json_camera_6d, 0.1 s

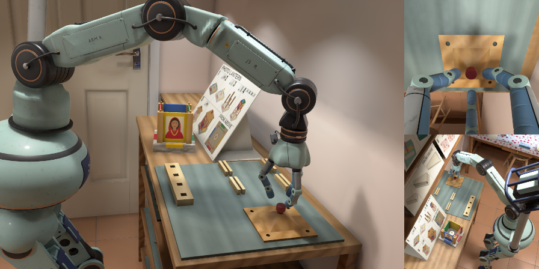R 199 150 901, -7 93 35, 96 16 -23, 41, tips 0 -29 147, 25 14 147, -25 14 146. Base. Camera 533, 6 -93 -35
{"arm": {"position": [0.199, 0.150, 0.901], "rotation": [0.270, -0.323, 0.907, 0.960, 0.156, -0.231], "gripper": 0.041, "thumb": [0.000, -0.029, 0.147], "index": [0.025, 0.014, 0.147], "middle": [-0.025, 0.014, 0.146]}, "base": [0.000, 0.000, 0.000]}

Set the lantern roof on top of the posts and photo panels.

{"arm": {"position": [0.199, 0.152, 0.902], "rotation": [0.269, -0.325, 0.907, 0.961, 0.155, -0.229], "gripper": 0.041, "thumb": [0.000, -0.028, 0.147], "index": [0.024, 0.014, 0.147], "middle": [-0.024, 0.014, 0.146]}, "base": [0.000, 0.000, 0.000]}
